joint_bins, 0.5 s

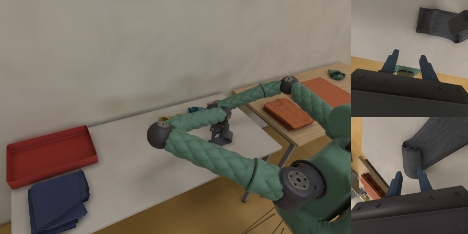R joints 93 16 -116 88 99 -100 -82, 738 -53 880, -28 -51 -81, 39 71 -59, 34. L joints 97 43 -108 123 86 -76 80, 628 122 962, 0 0 -100, 2 -100 0, 50. Torso joints 713. Base. Camera -117 912 1990, 65 -41 -65, -47 -88 9

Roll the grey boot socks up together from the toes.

131 164 142 168 106 179 136 97 128 128 128 128 128 128 128 115 128 128 128 128
